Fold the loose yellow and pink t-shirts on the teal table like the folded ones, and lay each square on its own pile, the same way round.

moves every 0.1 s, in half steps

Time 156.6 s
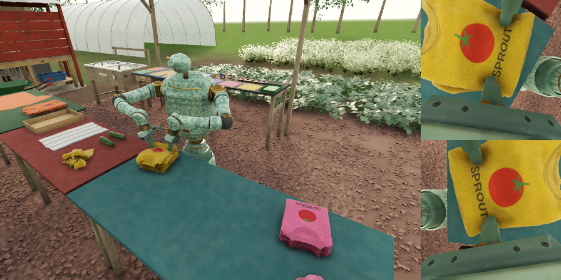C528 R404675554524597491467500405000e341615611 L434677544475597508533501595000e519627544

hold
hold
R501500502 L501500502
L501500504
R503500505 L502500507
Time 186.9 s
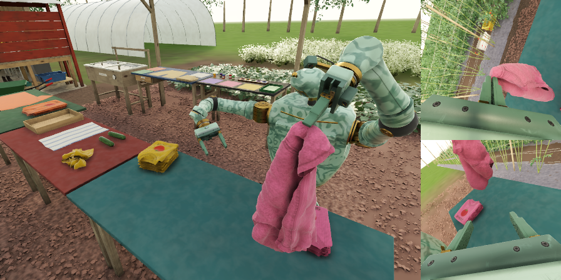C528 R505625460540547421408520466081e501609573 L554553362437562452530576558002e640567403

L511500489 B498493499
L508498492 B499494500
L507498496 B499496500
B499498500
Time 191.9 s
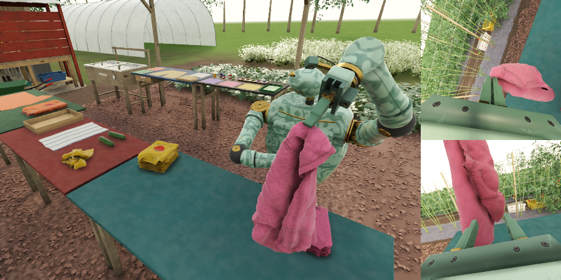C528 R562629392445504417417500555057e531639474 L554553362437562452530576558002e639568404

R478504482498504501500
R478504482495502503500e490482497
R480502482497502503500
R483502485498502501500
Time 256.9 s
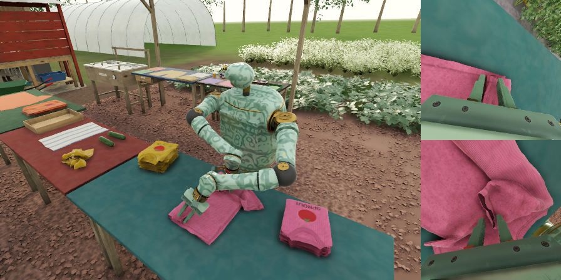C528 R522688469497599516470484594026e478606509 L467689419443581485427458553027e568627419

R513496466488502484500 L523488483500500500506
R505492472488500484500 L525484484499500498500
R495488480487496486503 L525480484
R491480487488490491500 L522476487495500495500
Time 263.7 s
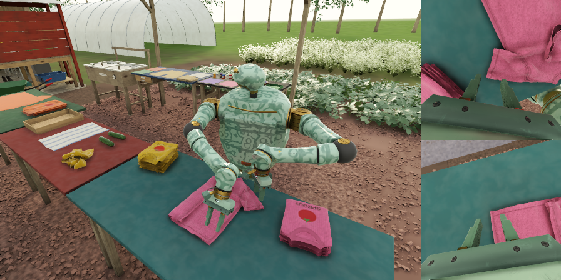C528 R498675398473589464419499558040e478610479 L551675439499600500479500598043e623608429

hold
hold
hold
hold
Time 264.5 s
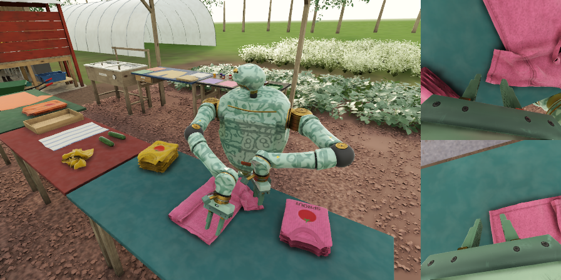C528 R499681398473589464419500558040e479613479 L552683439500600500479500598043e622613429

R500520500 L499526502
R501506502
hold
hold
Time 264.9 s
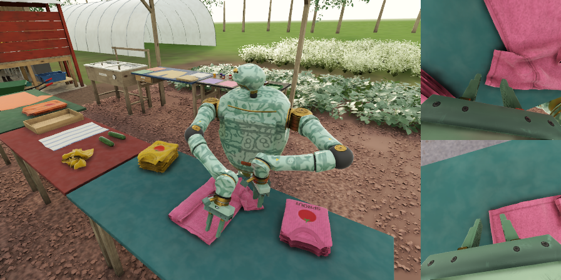C528 R499683398473589463419500558040e479615479 L551685439500600500479500598043e622615429

L500500500
R500504500 L500504500
R500508500 L500508500
R500510500 L500510500
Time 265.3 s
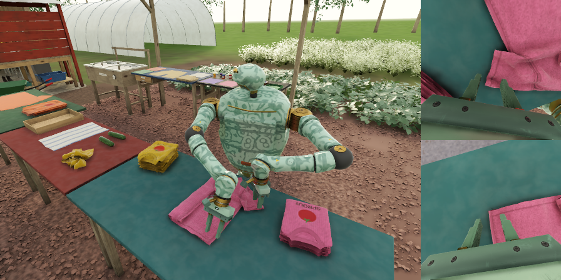C528 R498684398473589463419500559040e479616479 L551686439500600500479500598043e622616429

R499508502 L500510500
R501508502 L500510500
R502510501 L499510502501500498500
R502510501 L499510502
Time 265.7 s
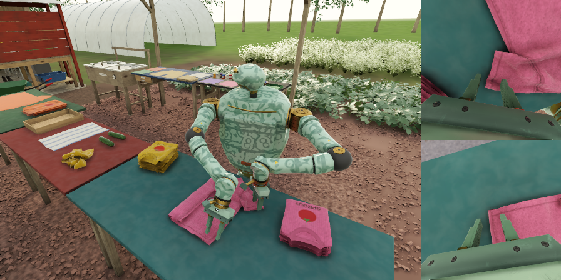C528 R499687398473589463419500559040e480617479 L551689439501600500479500598043e621617429

R500508500 L498510499
R500508500 L498510499
R499508502 L500510500
R499510502 L499510502
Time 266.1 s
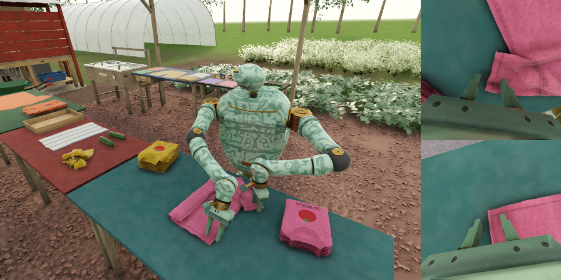C528 R498689398473589463419500559040e480619479 L551691439501600500479500598043e620619429

R499508502 L499508502
R502508501 L500508500
R500506500 L500508500
R500506500 L500506500
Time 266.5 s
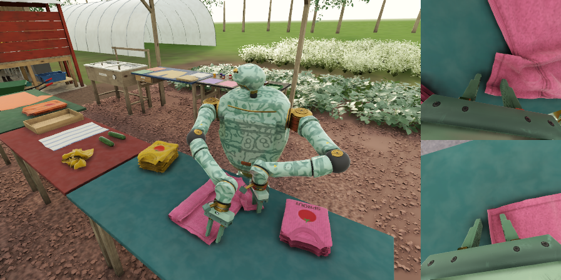C528 R499691398473589463419500558040e481620479 L551693439501600500479500598043e620620429

R499506502 L499506502
R499508502 L499508502
R500508500 L499508502
R499498502 L500498500
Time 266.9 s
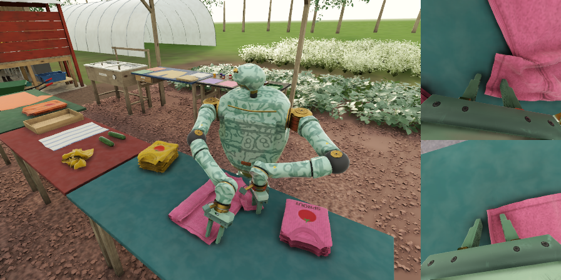C528 R499692398473589463419500559040e481621479 L551695439501600500479500598043e620621429

R499498502
R500500500
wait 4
R500500500 L501500502
R500502500 L501504502
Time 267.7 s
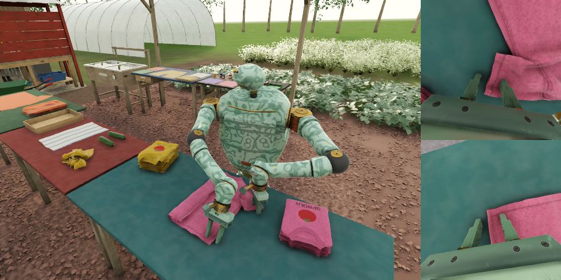C528 R498692398473589463419500559040e481621479 L551694439501600500479500598043e620621429

R500504500 L500506500
R499506498 L500504500
L500504500
R500504500 L500506500
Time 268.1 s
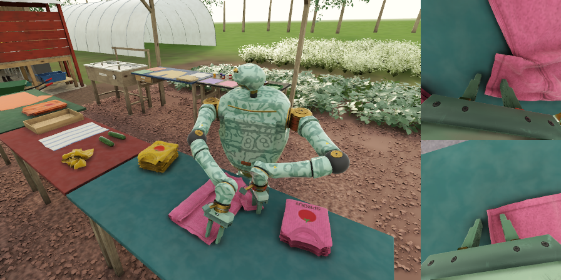C528 R498692397473589463419500559040e482621479 L551695439500600500479500598043e620621429

hold
R500506500501500498495 L500504500498500499495
R498506499 L499504502
R498506501500500500494 L499504502498500499495
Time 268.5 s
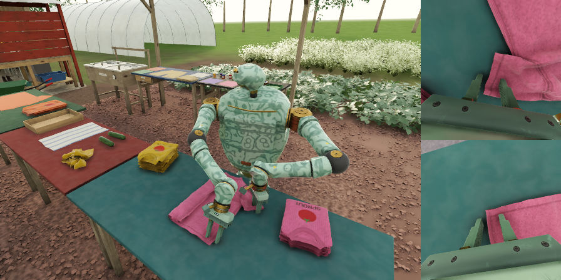C528 R498692397473589463419500559030e481621479 L551695439500600500479500598033e620621429

R495506503 L499504504
R495506503501500498495 L500504506500500500494
R495506505501500498500 L500504506
R495506505500500500495 L498504506500500500495
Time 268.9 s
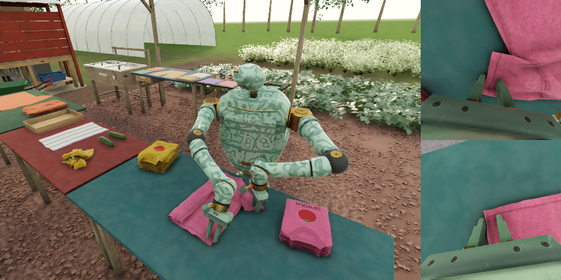C528 R497692398473589463419500559020e480621479 L551695440500600500479500598021e620621429

R493508504500500500500 L498504506
R495506503501500498495 L500506506500500500495
R495506505 L500506506
R495508503500500500495 L500504506500500500495
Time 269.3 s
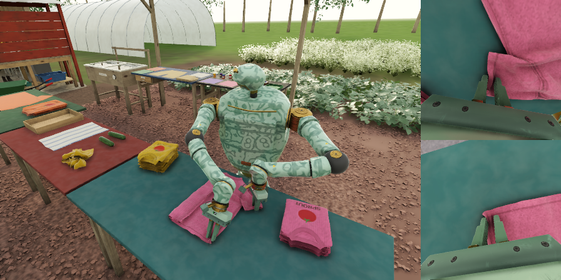C528 R496692399473589463419500559010e479621480 L550695441500600500479500598011e620622429

R493508504 L500504508
R493506504502500501497 L500506506501500498497
R493506504 L498504506
R495506505501500498495 L498504506500498500495
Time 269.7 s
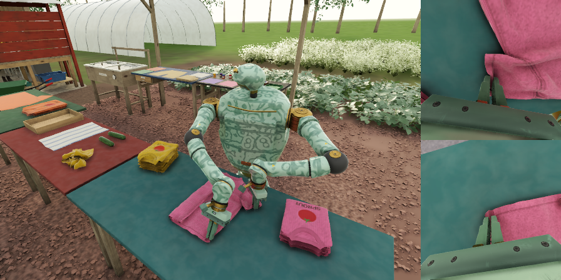C528 R496692399473589463419500558003e478621480 L550695442500600500479500598003e619621429

R495508505 L500506508
R495508505 L500504508
R495506505
L499506502
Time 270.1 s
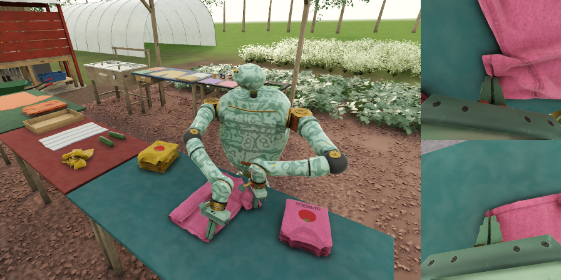C528 R495692400474589463419501558003e476620480 L550695443500600500478500598003e619622429

R496508501
hold
R498506501 L499504502
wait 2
R495502503 L499494504501496496500
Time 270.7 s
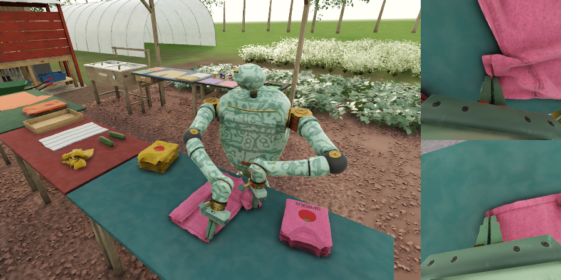C528 R495692400474589463419501558003e476620480 L550695444500600500478500598003e619622429

R495498503499500498500 L496484507504490495500
R493494502 L492476508504488493500
R495488503497500497500 L492470508504486493500
R496484505497500495500 L491466510506484493500
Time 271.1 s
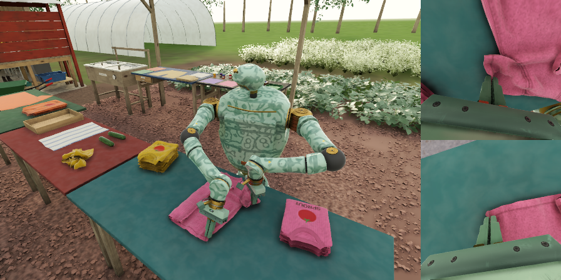C528 R494690400476589461419503558003e473619481 L548689445505600504469498595003e615617428

R495484505497500495500 L489464511506482493500
R495486505497500495500 L486464513505480491500
R492486506497500495500 L483464516505480491500
R492484508495500495500 L480464519505480489500
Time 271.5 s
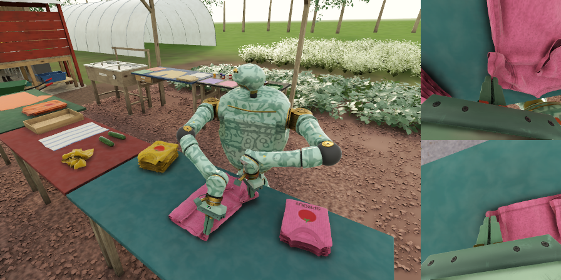C528 R492687401479589459419508558002e469617483 L545681448510599508455497589003e609610428

R490482508495500495500 L478462521505478489500
R490484508497500495500 L475464522503476488500
R489486509498500493500 L475466524503476490500
R487486511496500493500 L472468528503476490500
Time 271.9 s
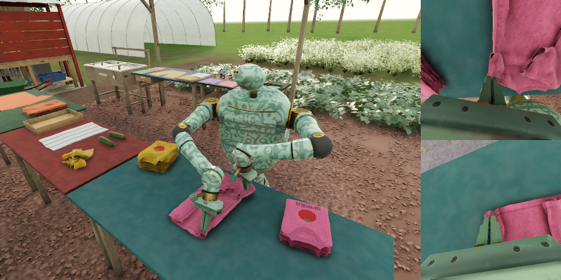C528 R490684403483589457420513558002e463615485 L540674453516598513440499580003e600602429

R487486511495500495500 L467468530501476490500
R487488511495500495500 L465474530499474489500
R484490512496500493500 L464478532499474489500
R484492512496500493500 L462484533496474491500
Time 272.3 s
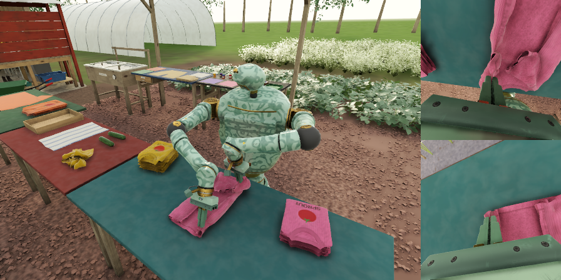C528 R487681405487588454420519557002e456614489 L532668459521596516426506567003e588595432

R484494512496500493500 L460488533496474491500
R484498514494500492500 L462494533496474493500
R484500514494500492500 L462500533493474494500
R484500512495500495500 L462506533491474494500
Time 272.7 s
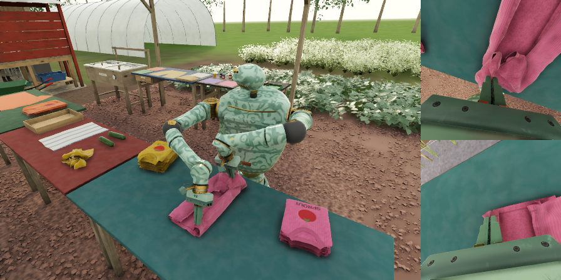C528 R483681408492586450421525556002e450614494 L523668466524596516415513550003e577592437

R484502512495500495500 L462510531491474494500
R484506512495500495500e481500518 L465514530489476495500
R487508511496500493500 L467518528488476497500
R487506509496500493500 L470522527488476499500
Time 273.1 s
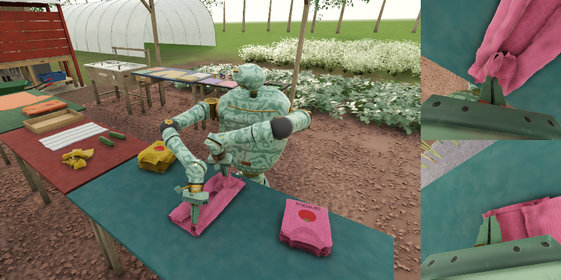C528 R480682410496585447423531556002e446615498 L515671472525596512408520532003e566590444

R489508509495500495500 L472524526488476499500e467510522
R489510509495500495500 L475526522488478499500e471524517
R491512510495500495500 L478528521487480501500e476530512
R492510508495500495500 L480528519487480501500
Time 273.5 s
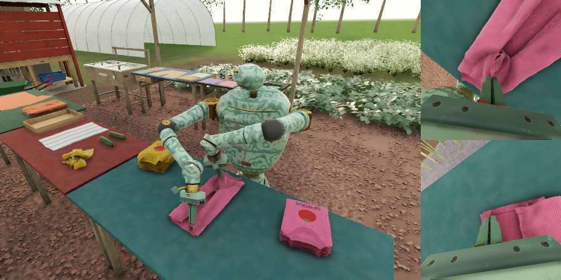C528 R477685412499583444424536554002e442617501 L510677477524597507404523515003e559595448

R494510507497500495500 L483528516489480501500e480522513
R495510505497500495500 L486528515489482501500e485524510
R495512505497500495500 L489528511489484503500e485522510
R495510505497500495500 L491526510491484502500e484510514
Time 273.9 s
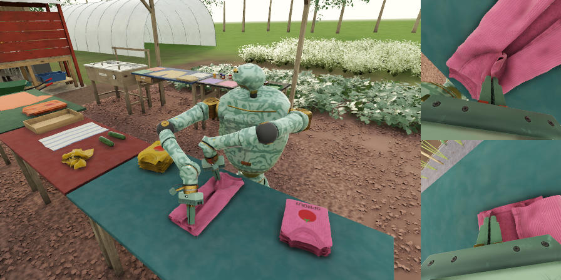C528 R476687413502582443425539554002e440619504 L507684480522597502403522500003e555600451

R496510505497500497500 L491524510491486502500e486510513
R497508503497500497500 L494522509491486502500e486508513
R498506501497500497500 L496520507493488502500
R499502502499500498500
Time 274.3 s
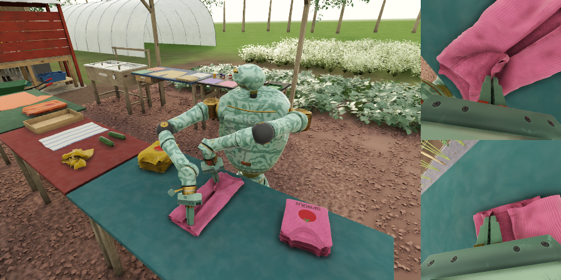C528 R475689414504581441426542553002e439621506 L505688482521598499403521490003e552601454

L499502502
hold
hold
L498498501
R499498502 L496496505498498499500
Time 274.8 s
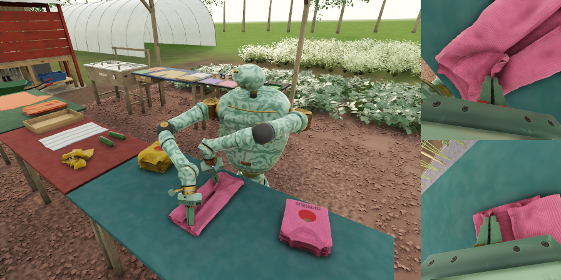C528 R475689414504581441426542553002e439621506 L505688482521598499403521490003e552601454

R498496501 L496494507
R497496503500500500510 L495494505500500500510
R497494503500500500507 L495496503500500500507
R495494503500500500509 L498496501500500500509
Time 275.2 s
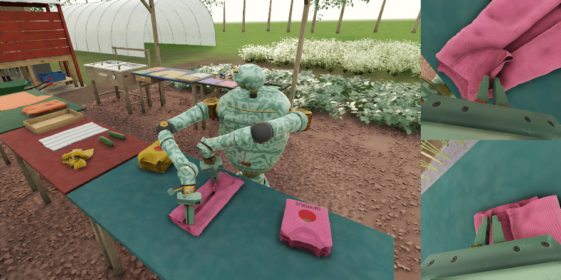C528 R474688414504581441426542553008e438621506 L504687482521598499403521489010e551601456

R495494505 L498496501
R496494505500500500509 L498498501500500500516
R496494505 L498498501
R495494503 L496498501e503510497
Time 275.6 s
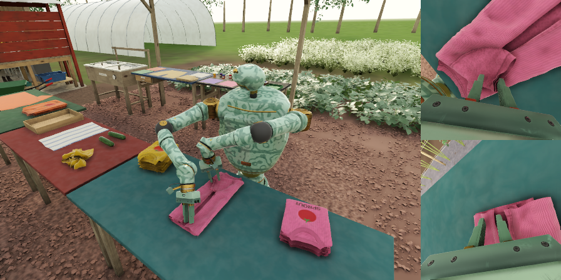C528 R473687415504581441426542553024e437620507 L503687482521598499403521489031e550601456

R495496505 L493498504501500502500
R494496507 L488500505505500505500
R489496509 L481498509506500510500
R485494510500500500505 L474498512507498512500
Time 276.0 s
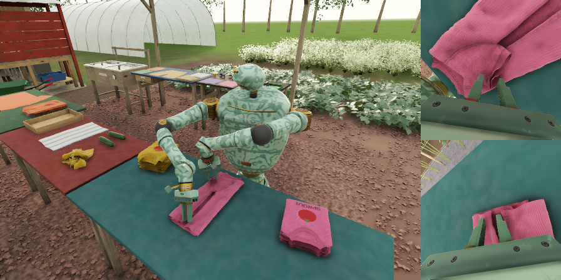C528 R471686417504581441426542553026e436620509 L500687484516599502402516490031e551603455

R481492516 L468500512511498513500
R478488519500500500503 L466500511512500516500
R474484518 L472496503508502515500
R474480518501500502500 L484492491505504512500
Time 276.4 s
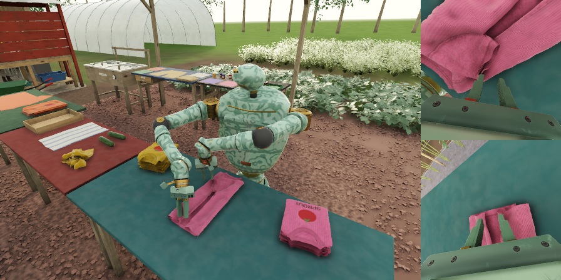C528 R466684420504581441426542553032e433618514 L493687485506599509401507491031e552606454

R476478518503500505500 L491486487504508509500
R476478518504500507504 L496480484504514509503
R479476517506500510500 L499474481501518511500
R482476514506500510500 L503472480499522510504
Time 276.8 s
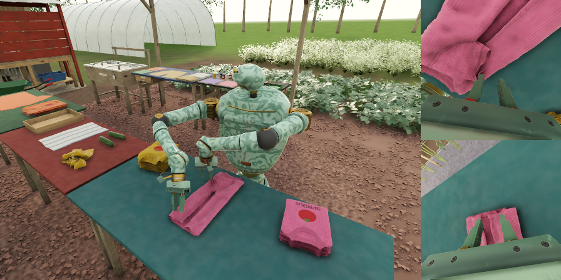C528 R461679424499583444424536554036e431614517 L492682481500599511400500503031e556606450

R487478511508498510500 L508470479498524508500
R487480509507498512500e501474496 L510470480496522507506
R492482508507500512500 L514472479496520507500
R494482507506500510503 L516472479496520505500
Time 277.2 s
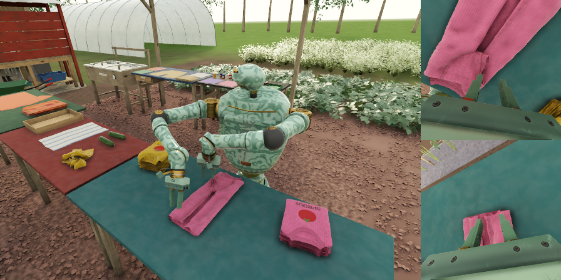C528 R459675426493585448421527555037e431610517 L495676476496600509402495519037e561603446

R495482505506498508500 L516474479496520505500
R493484504506498510500 L516474479496520505500
R495484505506500510500 L518474480495520503500
R497486503506500508500 L520476481495518503503
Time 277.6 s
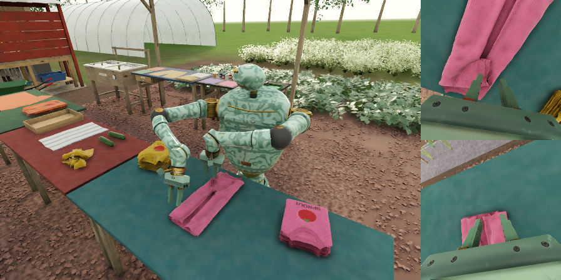C528 R457672427487587452419519555039e431607516 L498670472494600506406493534037e566600442

R497486503506500508500 L519480482497514503500
R499490502504500507500 L517482484498512501500
R502492501503500505500 L512486487498510501500
R499494502 L508492492498508501500
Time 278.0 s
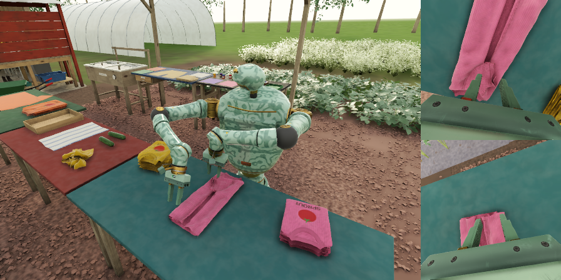C528 R457670427484587454418514556039e432604514 L501667468493600505410491542040e571598439

L505496497
hold
hold
hold
B500500495
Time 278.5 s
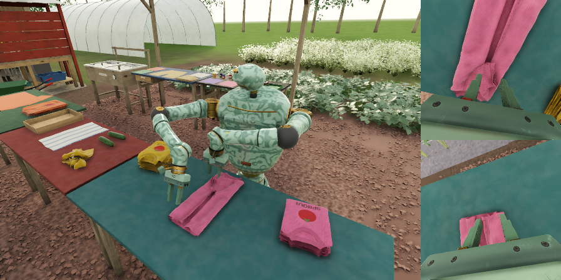C528 R457670427484587454418514556039e432604514 L502667468493600505410492543040e571598439

B500501481
B500501463
B500502450
B500502445
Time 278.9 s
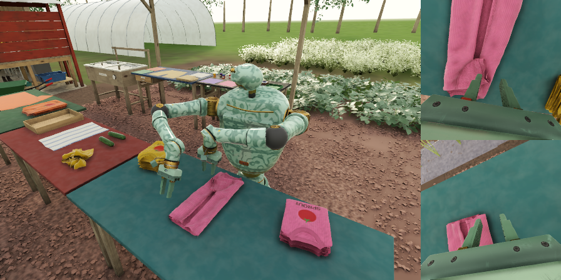C528 R443670440478587457425514565039e430604527 L493667476494600505416492554040e561598438

B500502449
B500501461
B500501479
hold
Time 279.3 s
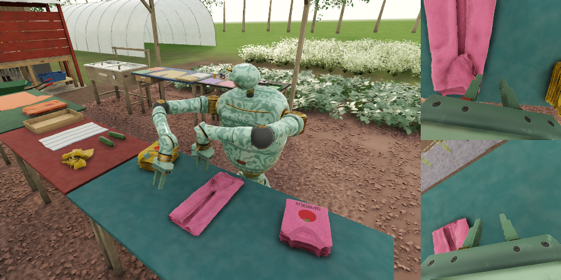C528 R434670453474587459432514572039e429604542 L486667483494600506422492562040e548598439

R502498499
hold
hold
R502498499502496501500 L504498493499502502500
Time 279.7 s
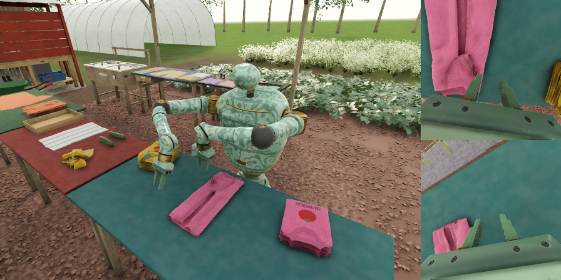C528 R434670452474588459432514572039e429604542 L487667483494600506422492561040e549598439

R505496495504490499500 L510496480499506502500
R508494492506484500500 L515494467499510504500
R509492490506478500503 L518494457498514506503
R509492488508472500500 L521494446498518506500
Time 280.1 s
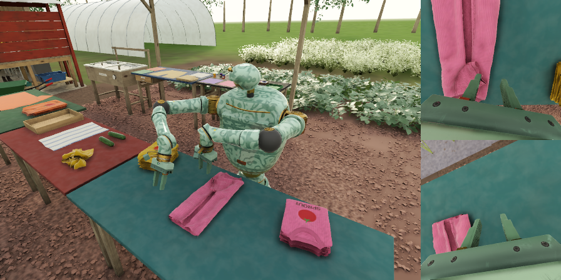C528 R436668450480589460422511562042e429604541 L490666474491599506428490568043e554599434

R512494487509468498500 L523494440498520508500
R512494485509468498500 L521494437498520508500
R512494485508468500500 L519494439496522507500
R512496485506468500500 L516496440496522507500
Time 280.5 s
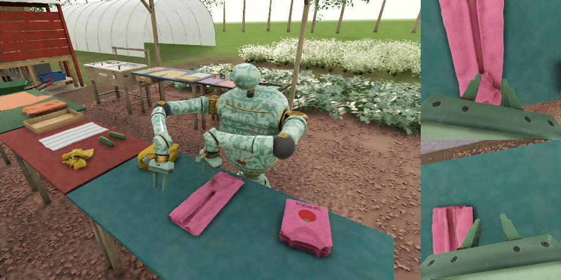C528 R438667447490592462409507542042e430605538 L494665461487599506440487579043e565602427

R512498485507466498503 L512496439498522508503
R512496485504466499500 L508496440498524508500
R513496483504468499500 L507498444498526508500
R515498483504468499500 L503498445497524510500
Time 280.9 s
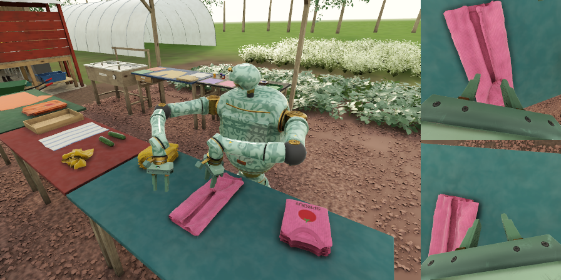C528 R441667443500594465402507518045e432607534 L496664448482598508457485589046e574606423

R515500483502466499500 L500498446495524509500
R513498483501466498500 L495498449495526509500
R513498483500466500500 L490498452497528510500
R515500481500466500500 L486500453497528510500
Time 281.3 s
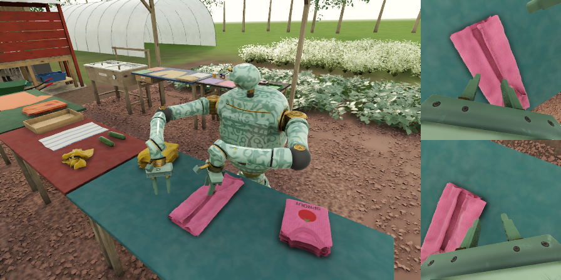C528 R444667439510594467401508492045e434609530 L495664437477597510477484596046e579611421

R513500481500468500500 L482500452497528510500
R513502481498468499500 L480502453497530510500
R516502479496466499500 L477502454495530511500
R516502479496466499500 L477504454495530511500
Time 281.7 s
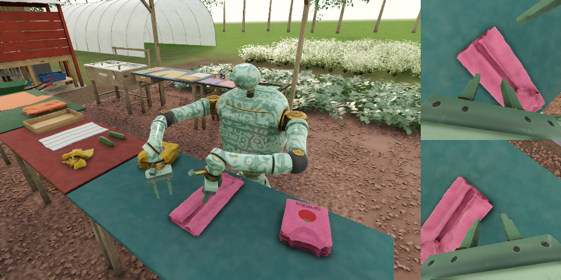C528 R447668434519593469406508467045e437613524 L490665426473595514500485599046e577615422

R516502479496468499500 L477506454497530512500
R514504479496468499500 L475510454496532514500
R516506479496468499500 L475512454494532513500
R516508479494470498500 L475514454494530513500
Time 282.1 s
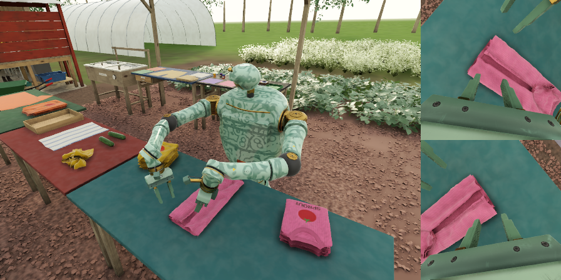C528 R450669430527592472417508445045e442616518 L485668416469593519525488596046e572620424

R514510479492470500500 L475516456494530515500
R514514479492470500500 L473524455494530515500
R513522481494472498500 L474534458494528513500
R509534488496482499500 L483546472495518509500
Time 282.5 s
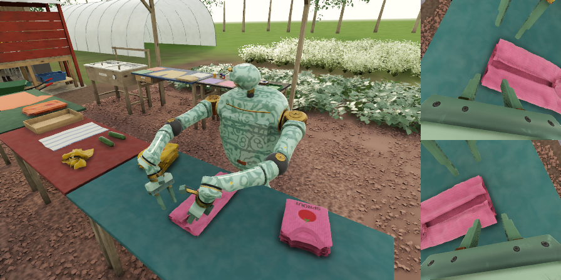C528 R453673425534591474430506429045e449620511 L480674407465591524546493589046e562623430

R505544495498492501500 L493554488496508505500
R502540501 L499546496
R502530501 L498530499
R502516501500500500500 L500514500
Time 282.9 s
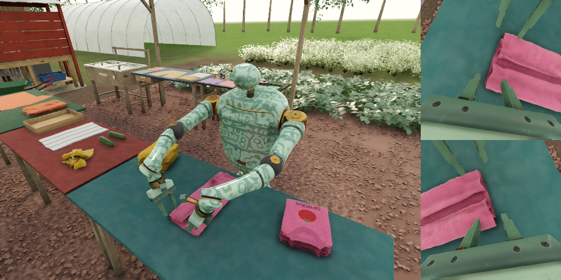C528 R453681425534591474432505427045e452624509 L479684406465590524548495588046e559627433

hold
R499498502 L500498500
hold
hold
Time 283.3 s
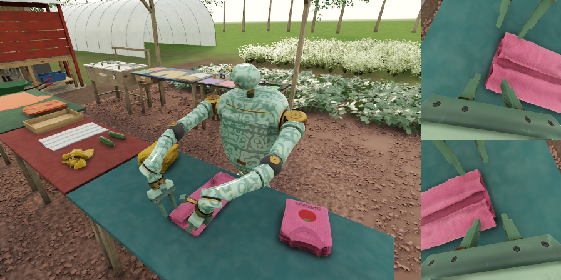C528 R453681425534591474432505427045e453624509 L479684406465590524547495588046e559627433

hold
R502502501 L502504501
R502508501 L502508501
R500510500 L501510502
R499510502 L502510501
